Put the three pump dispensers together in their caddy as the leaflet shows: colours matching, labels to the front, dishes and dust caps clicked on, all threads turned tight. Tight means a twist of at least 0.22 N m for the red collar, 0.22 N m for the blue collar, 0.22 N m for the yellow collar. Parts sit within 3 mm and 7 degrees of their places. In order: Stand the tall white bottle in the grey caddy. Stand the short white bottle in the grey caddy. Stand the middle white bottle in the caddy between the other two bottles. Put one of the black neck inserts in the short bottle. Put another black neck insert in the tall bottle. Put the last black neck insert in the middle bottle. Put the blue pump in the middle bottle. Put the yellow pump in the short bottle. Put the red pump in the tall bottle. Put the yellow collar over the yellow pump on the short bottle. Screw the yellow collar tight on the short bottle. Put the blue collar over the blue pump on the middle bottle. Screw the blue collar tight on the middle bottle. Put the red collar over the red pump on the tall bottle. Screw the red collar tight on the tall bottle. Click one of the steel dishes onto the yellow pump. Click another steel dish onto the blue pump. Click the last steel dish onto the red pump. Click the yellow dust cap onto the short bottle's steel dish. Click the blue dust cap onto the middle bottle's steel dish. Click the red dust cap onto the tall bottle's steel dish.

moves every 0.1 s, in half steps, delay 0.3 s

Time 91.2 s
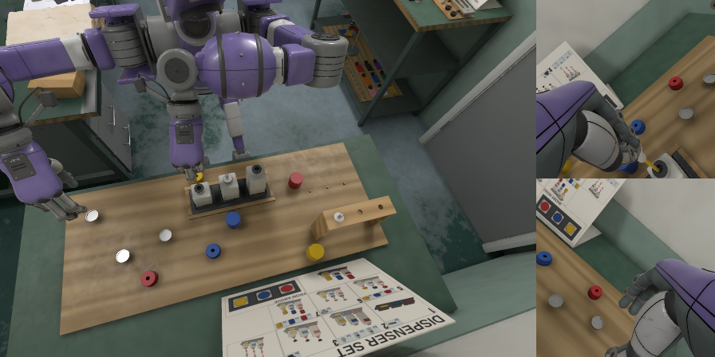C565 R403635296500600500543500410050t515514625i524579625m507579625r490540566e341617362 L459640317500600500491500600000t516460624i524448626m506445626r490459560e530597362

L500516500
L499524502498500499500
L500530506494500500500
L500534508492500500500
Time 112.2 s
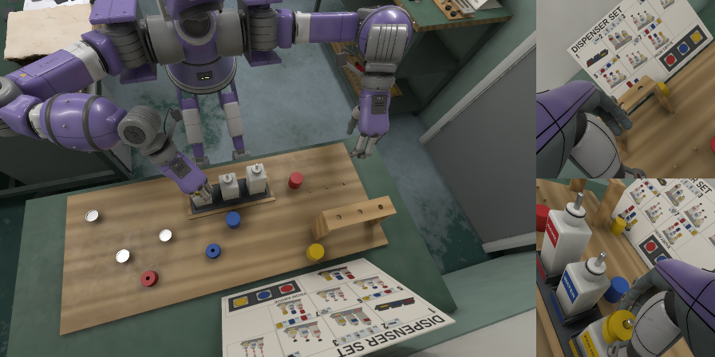C565 R460665315501600502576500435034t515521624i523570625m506570625r490543556e365617337 L559635337500600500491500600050t515486624i523420626m507420625r490460566e579618426

R497502497501612502500e608476467
R498504499501608502500e609454482
R498504501499610504500e613420499
R496502501499586504500e586426511
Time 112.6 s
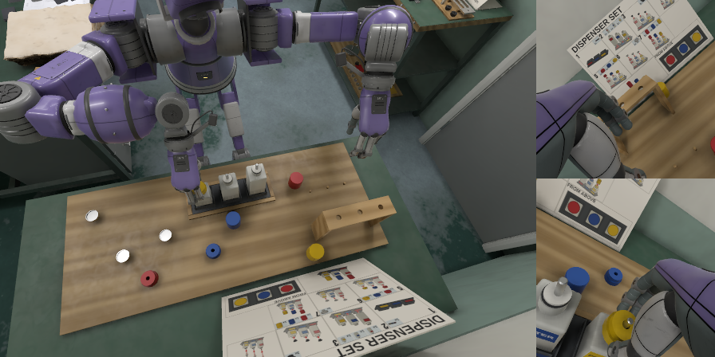C565 R459665315503600501501501400034t515521624i523569625m506570625r490543556e380612330 L559635337500600500491500600050t515486624i523420626m507420625r490460566e579618426

R496502499499548502500
hold
hold
hold
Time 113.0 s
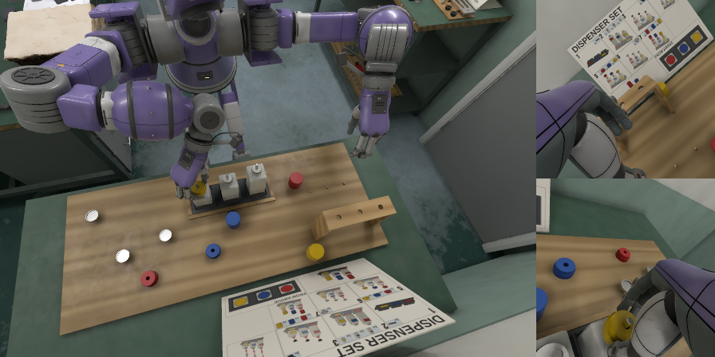C565 R459665315502600498440500420034t515521624i523569625m506569625r490543556e400600329 L559635337500600500491500600050t515486624i523420626m507420625r490460566e579618426

R500500500500500500500
hold
hold
hold
hold
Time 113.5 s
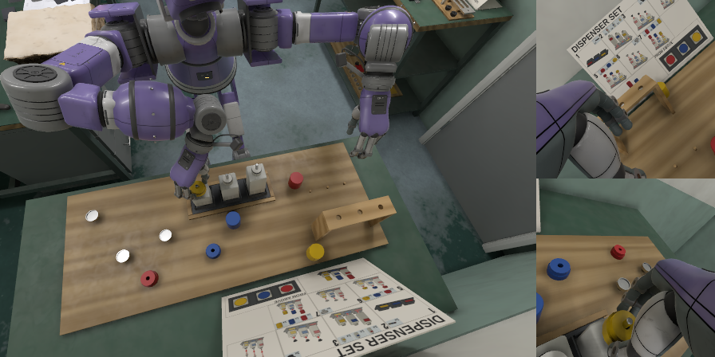C565 R459665315503600499438501422034t515521624i523569625m506569625r490543556e401599329 L559635337500600500491500600050t515486624i523420626m507420625r490460566e579618426

R501502498499498502500t502516497i499492499m500493498
R501504498501496502500t500502500i500499500m500499500
R501504498501496502500t500499500i500501500m500501500
R501504498499494502500t500499500i500502500m500502500
R501502498500484500500t500499500i500503500m500503500
R500502500500468500500t500499500i500503500m500503500
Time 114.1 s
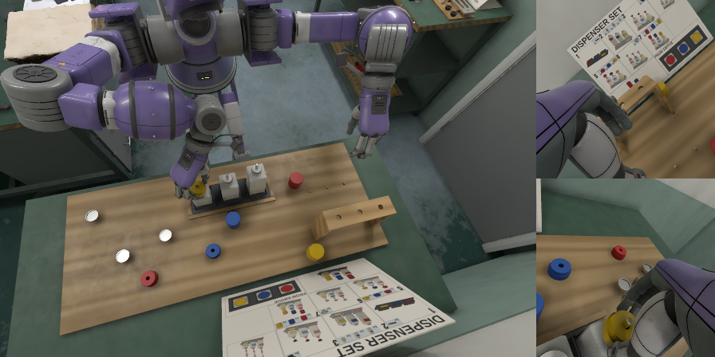C565 R459665315502600499438500421035t515520624i523570626m506570625r490543556e402599329 L559635337500600500491500600050t515486624i523420626m507420625r490460566e579618426

R501500498500434500500t500497500i500505500m500506500r500499503
R502500499500404500500r500498506e413504514
R501500498500388500500i500503500r500497507
R502498501500382500500t500501500r500499506e385522529
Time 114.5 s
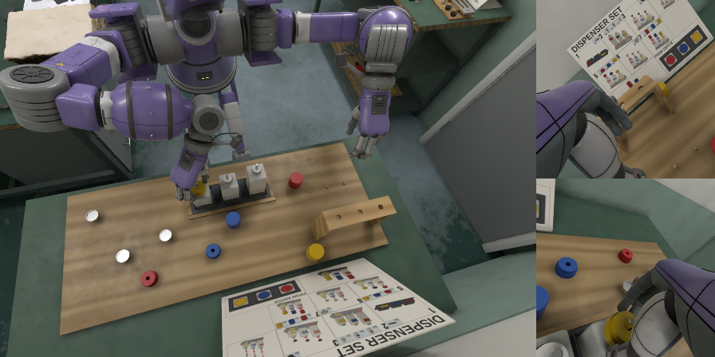C565 R459665315502600499448500414041t515517625i523573625m506573626r490543556e399599329 L559635337500600500491500600050t515486624i523420626m507420625r490460566e579618426

R502500501501382498500r500500504
R502498501501386498500
R502498501499394498500e433530529
R502498501499404498500t500501500r500500501
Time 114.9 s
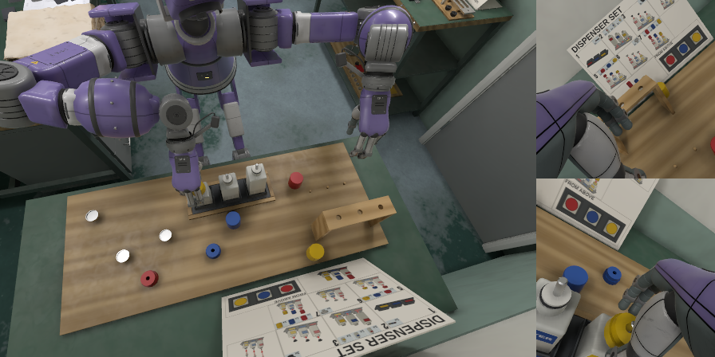C565 R460666315500600501519501402048t515514625i523577625m506578626r490540563e380602333 L559635337500600500491500600050t515486624i523420626m507420625r490460566e579618426

R502498499501410498500
R502498499501412498500
R502498499501412496500
R500500500501406498500
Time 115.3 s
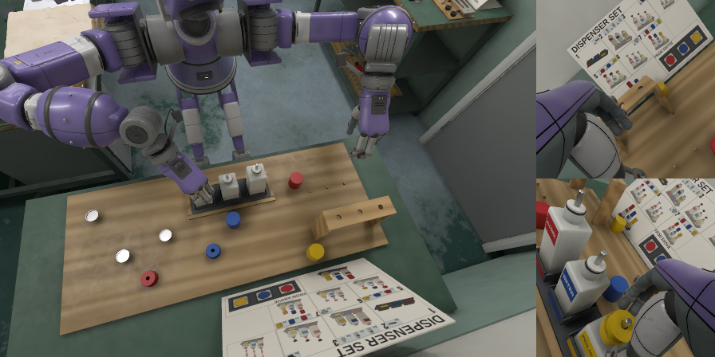C565 R460666315499600500581501442047t515516625i523577625m506578626r490541565e366608339 L559635337500600500491500600050t515486624i523420626m507420625r490460566e579618426

R499500502501398498500
R501500502500390500500
R501500502500388500500e576524460
R499500502500386500500
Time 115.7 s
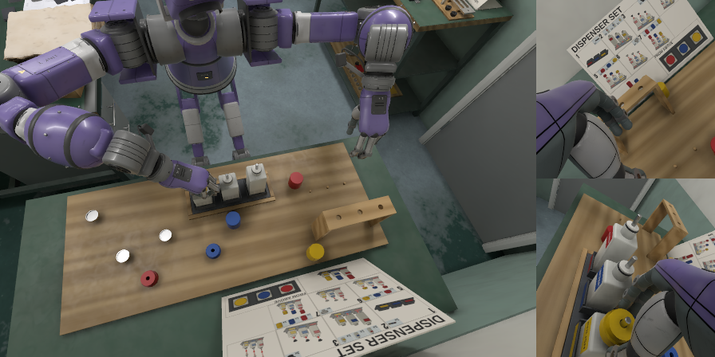C565 R460665315500600501600500492046t515516625i523577625m506578626r490541566e367615337 L559635337500600500491500600050t515486624i523420626m507420625r490460566e579618426

R498500501500384500500e599506466
R498500501500382500500
R498502499498382501500e606494479
R498504499499412502500
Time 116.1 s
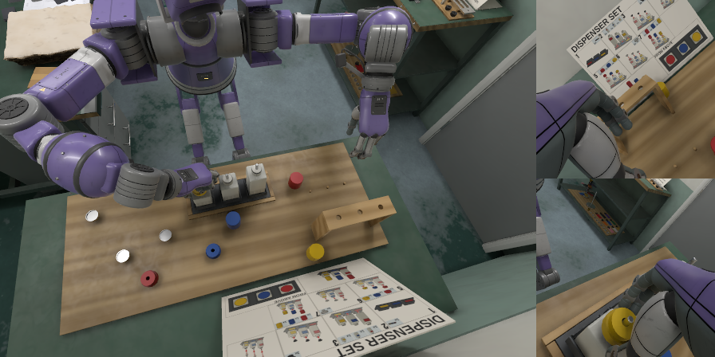C565 R460666315500600500570500572046t515516625i523577625m506578626r490541566e381621329 L559635337500600500491500600050t515486624i523420626m507420625r490460566e579619426

R501498498499456502500
R498500499
hold
hold
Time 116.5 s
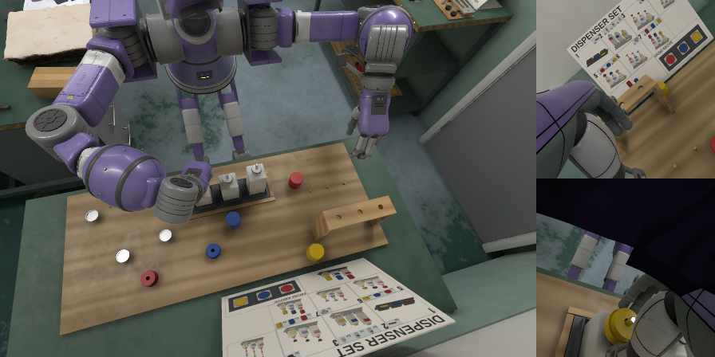C565 R460666315501600501501499600046t515516625i523577625m506578626r490541566e400621324 L559635337500600500491500600050t515486624i523420626m507420625r490460566e579618426

hold
R500500500498508501500t500504500i500497500m500496500
R500500500498518501500t500509500i500491500m500491500
R500500500500536500500t500512500i500488500m500487500
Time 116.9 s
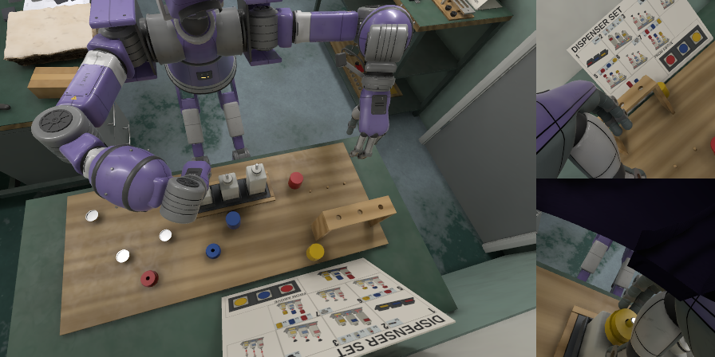C565 R459666315500600501496499600046t515516625i523577625m506578626r490541566e401621324 L559635337500600500491500600050t515486624i523420626m507420625r490460566e579618426

R498500499500554500500t500512500i500488500m500500499e452496507
R498500499500576500500t501507498i500499499m500497498
R498502499498598499500t503518495i499495497m499492496r500500497
R498502499499610498500t505527491i498488496m499485495e397496531
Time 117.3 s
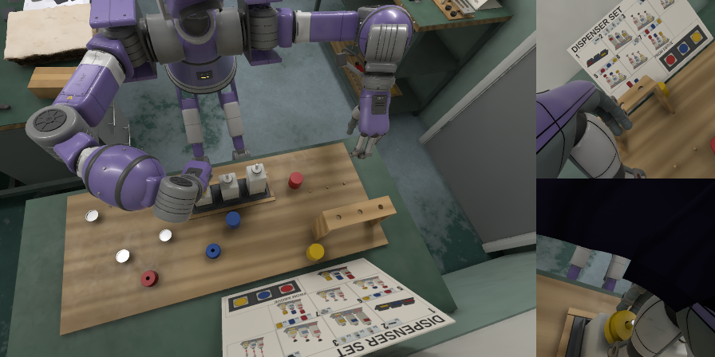C565 R459665315500600500509500600036t514521625i524571626m506572626r490541566e398621325 L559635337500600500491500600050t515486624i523420626m507420625r490460566e579618426

R498500501501612498500t505528491i498486496m499484495r500500497
R499500502501610498500r500500497
R500500500499612498500i498485496e418476545
R500500500499602498500r500500497e440458541
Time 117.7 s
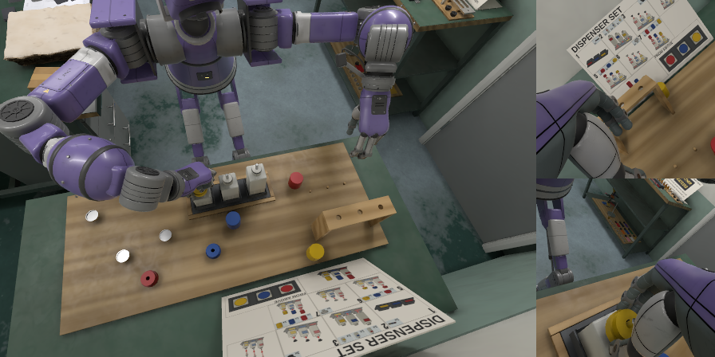C565 R459666315499600499572501569034t515524624i524571625m506573625r490541563e382620328 L559635337500600500491500600050t515486624i523420626m507420625r490460566e579618426

R499500502499594496500r500501497
R499500502501590498500
R499500502501588498500t502526491r500501497
R502502501501586498500e506484500
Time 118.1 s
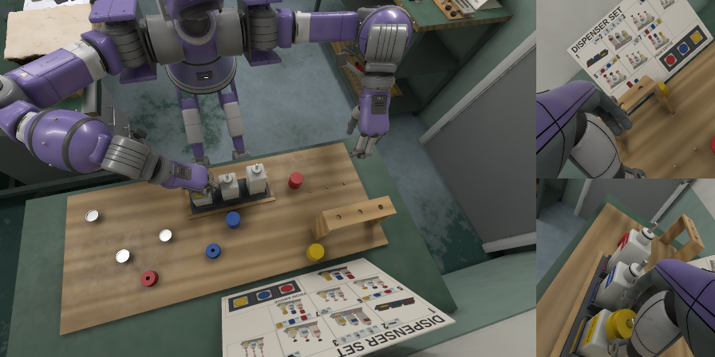C565 R459666316499600499600501502033t516524624i524571625m506572625r490541560e367615336 L559635337500600500491500600050t515486624i523420626m507420625r490460566e579618426

R502502501498590499500e521498485
R502502501498600499500r500501499
R502502499498608499500
R502500499500610500500e590470462
